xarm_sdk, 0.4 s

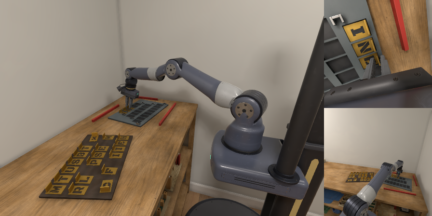R 739 -252 24, 19 -3 -98, 97 -14 20, 16. Base. Camera 183 719 468, 29 -88 -39, -95 -32 1
arm.set_servo_cartesian([738.8, -251.7, 23.6, 168.7, 0.0, 81.8])
arm.set_gripper_position(126)
base.move(0.0, 0.0, 0.0)

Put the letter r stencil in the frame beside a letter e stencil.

arm.set_servo_cartesian([739.0, -251.9, 36.8, 168.6, -0.1, 81.8])
arm.set_gripper_position(130)
base.move(-0.2, 0.1, 0.0)
